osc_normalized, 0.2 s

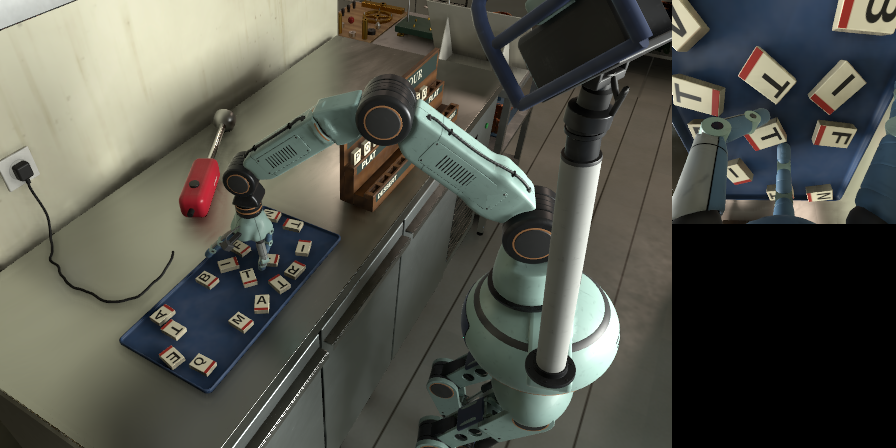R 568 50 21, 0 0 -100, 74 -68 0, 101, tips 0 -27 147, 98 57 127, -31 18 146. Base. Camera 97 905 971, 22 -71 -66, -96 -29 -1

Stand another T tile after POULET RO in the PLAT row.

[0.000, 0.000, 0.000, 0.000, 0.000, 0.000, -0.30, 0.000, 0.009, -0.003, 0.000, 0.000, 0.000, 0.028, -0.015, 0.000, 0.000, 0.000, 0.000]
